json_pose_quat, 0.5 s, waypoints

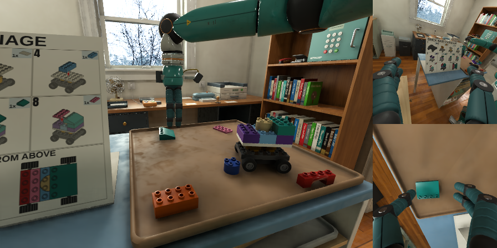R 543 -383 951, 1 2 -100, -79 61 0, 76, tips 0 -47 145, 12 46 146, -12 46 146. L 422 456 1199, 58 -79 -19, -76 -61 22, 126, tips 0 75 145, 12 -74 147, -12 -74 147. Base. Head -45 17. Camera 174 -66 1080, 67 -68 -29, -71 -70 0
{"right": {"position": [0.543, -0.383, 0.951], "rotation": [0.009, -0.443, 0.896, 0.004], "gripper": 0.076, "thumb": [0.000, -0.047, 0.145], "index": [0.012, 0.046, 0.146], "middle": [-0.012, 0.046, 0.146]}, "left": {"position": [0.422, 0.456, 1.199], "rotation": [0.349, 0.724, -0.269, 0.530], "gripper": 0.126, "thumb": [0.000, 0.075, 0.145], "index": [0.012, -0.074, 0.147], "middle": [-0.012, -0.074, 0.147]}, "base": [0.000, 0.000, 0.000], "head": [-0.791, 0.297]}

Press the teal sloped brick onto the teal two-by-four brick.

{"right": {"position": [0.571, -0.377, 0.941], "rotation": [0.010, -0.455, 0.890, 0.000], "gripper": 0.077, "thumb": [0.000, -0.048, 0.145]}, "left": {"position": [0.421, 0.456, 1.198], "rotation": [0.349, 0.724, -0.269, 0.531]}}
